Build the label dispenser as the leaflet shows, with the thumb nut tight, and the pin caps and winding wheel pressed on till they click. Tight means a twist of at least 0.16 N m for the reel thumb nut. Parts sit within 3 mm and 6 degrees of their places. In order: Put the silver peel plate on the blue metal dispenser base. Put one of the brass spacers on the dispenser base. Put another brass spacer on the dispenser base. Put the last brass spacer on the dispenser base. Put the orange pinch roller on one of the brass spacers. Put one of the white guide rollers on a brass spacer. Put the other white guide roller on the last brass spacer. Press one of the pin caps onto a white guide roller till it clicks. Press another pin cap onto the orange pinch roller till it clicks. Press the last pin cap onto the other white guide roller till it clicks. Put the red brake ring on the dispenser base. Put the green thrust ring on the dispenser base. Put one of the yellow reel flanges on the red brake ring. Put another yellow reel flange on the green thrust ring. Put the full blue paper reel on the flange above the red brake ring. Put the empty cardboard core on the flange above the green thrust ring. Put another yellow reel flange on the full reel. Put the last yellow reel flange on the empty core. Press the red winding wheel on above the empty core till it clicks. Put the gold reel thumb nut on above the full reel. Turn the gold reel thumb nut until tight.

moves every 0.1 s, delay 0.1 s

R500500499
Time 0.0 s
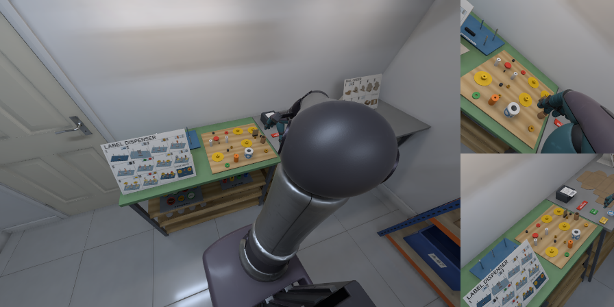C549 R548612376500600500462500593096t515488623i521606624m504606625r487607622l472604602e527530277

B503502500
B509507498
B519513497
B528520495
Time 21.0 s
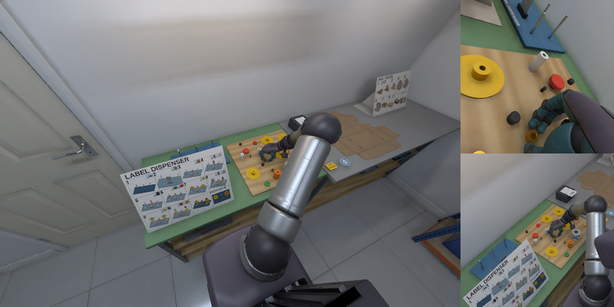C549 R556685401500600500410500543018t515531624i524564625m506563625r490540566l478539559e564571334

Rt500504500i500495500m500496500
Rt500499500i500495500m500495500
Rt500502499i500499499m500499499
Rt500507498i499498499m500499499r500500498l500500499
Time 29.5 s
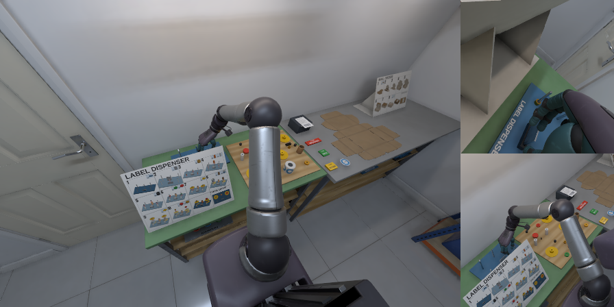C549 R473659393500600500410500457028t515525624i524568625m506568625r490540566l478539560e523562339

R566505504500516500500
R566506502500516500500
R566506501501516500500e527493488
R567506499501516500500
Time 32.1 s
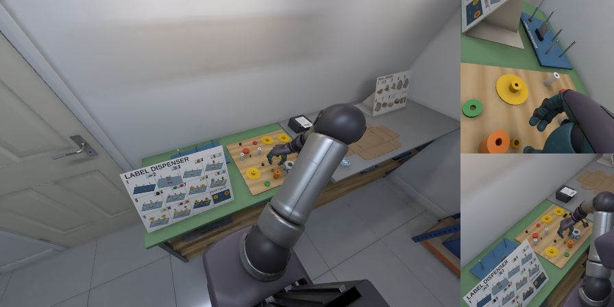C549 R563670383500600500406500534028t515525624i524568625m506568625r490540566l478539560e563557321

hold
R500510499
R500521499
R500531499
R500532499t500501500
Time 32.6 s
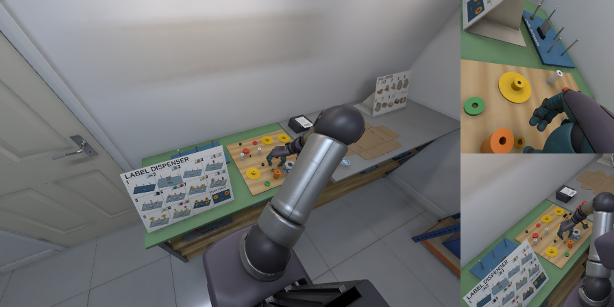C549 R563674383500600500406500534028t515525624i524568625m506568625r490540566l478539560e564558322

R500528498t501505499i500498499m500497499l501500499
R500521498t500503500i500497500m500497500l501500500
Rt501504500i500498500m500498500
R500504499t501507498i500497499m500497499r500500498l500501498
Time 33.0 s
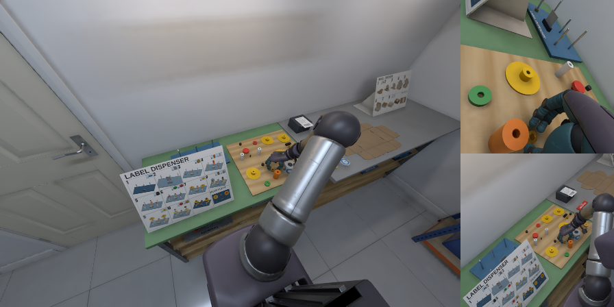C549 R563684383500600500406500534022t515529624i524566625m506566625r490540566l479539559e568564325

Rt500501500i500499500m500499500r500500501l500501500
Rt500502500i500497500m500496500r500500501l500500501
Rt499500501i500498501
Rt499502500i500496500m500496500
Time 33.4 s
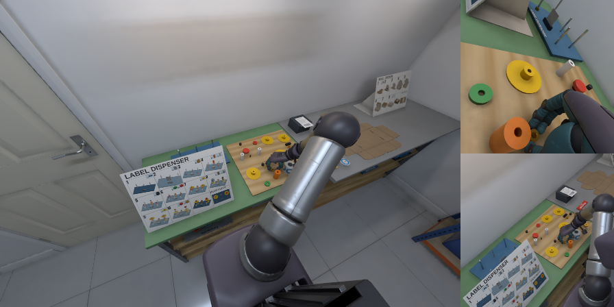C549 R563685383500600500406500534016t516532624i524564625m506563625r490540566l479539560e568565326

Rt500503500i500496500m500495500
Rt500504500i500495500m500498500
Rt500499500i500498500m500501500
R498498499t500503499m500498499r500500499l500500499
R494489500t501508497i499498498m500495498r500500497l500500497
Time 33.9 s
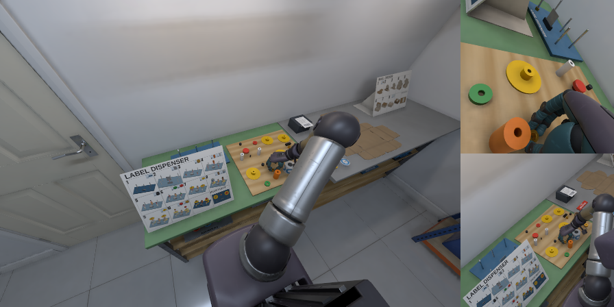C549 R563685383500600500406500534013t515533625i524560626m507561626r490540566l479539560e568565326

R486479502t501507498i499499499m500497499
R470475507i499498499m499497499r500500497l501500497
R455476512t500506498i500496499r500500497l501501497
R444480515r500500497
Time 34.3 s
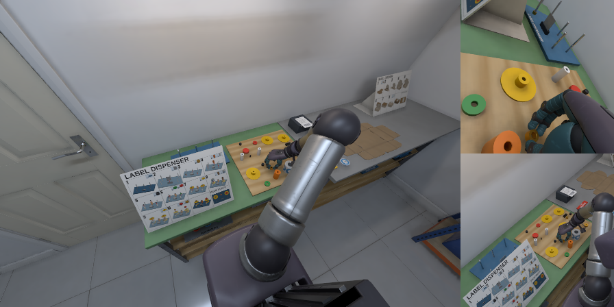C549 R559679384500600500406500534011t515534624i523561625m506560625r490540563l479539557e565561325

R439482516m500497499r500500497l500500498
R438483516r500500497l500500498
R438483516
R438483516e469491505
